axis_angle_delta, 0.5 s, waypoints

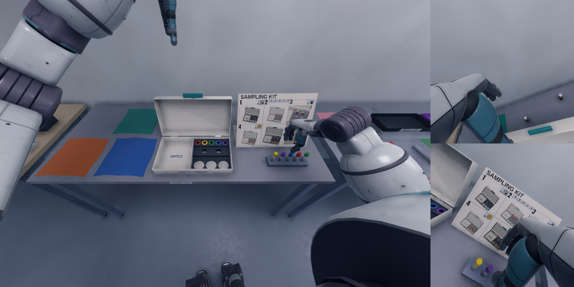R 454 -453 174, 0 0 -100, 97 -24 0, 50, tips 21 23 154, 30 94 155, 6 94 154. L 785 -22 530, -1 0 -100, -100 0 1, 119, tips 22 14 152, 30 -130 154, 6 -130 154. Base. Head -14 50. Camera 130 -19 673, 62 -15 -77, -24 -97 0

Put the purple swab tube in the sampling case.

right position: 0.2 0.2 -8.6; rotation: 0.17 0.49 -0.85 0.6; gripper: 5.0; thumb: 0.0 0.0 0.0; middle: 0.0 0.0 0.0
left position: 0.0 0.0 0.0
head: -0.1 0.0
